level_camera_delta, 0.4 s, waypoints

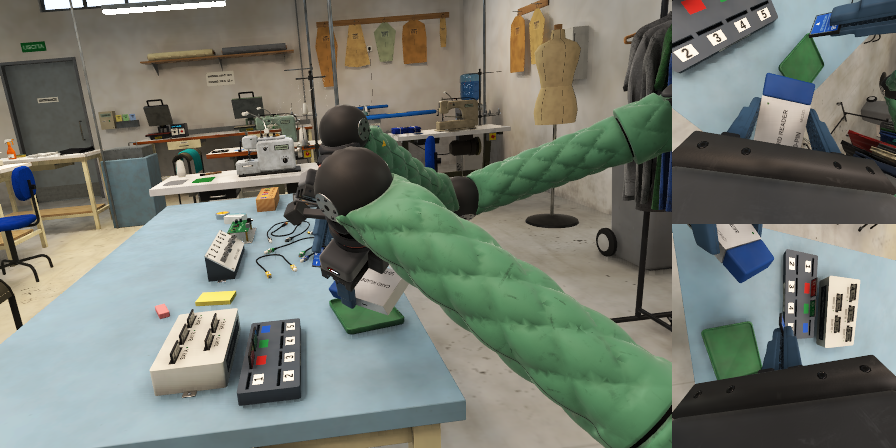R -46 241 768, -27 89 -38, -88 -39 -29, 2. L 16 262 651, 2 79 61, 60 -50 62, 62. Camera 404, -2 26 97, 100 8 0

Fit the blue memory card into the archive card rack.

R381561498525531459498 L500500500500500500490
